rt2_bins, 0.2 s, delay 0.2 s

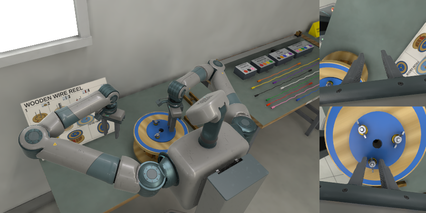R 380 -92 1027, 0 0 -100, 93 -36 0, 34. L 453 216 1068, 0 0 -100, 78 63 0, 48. Base. Camera -363 559 2115, 57 -43 -69, -54 -84 8

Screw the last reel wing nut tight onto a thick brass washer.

0 128 127 128 128 128 128 188 128 128 128 128 128 128 160 128 128 128
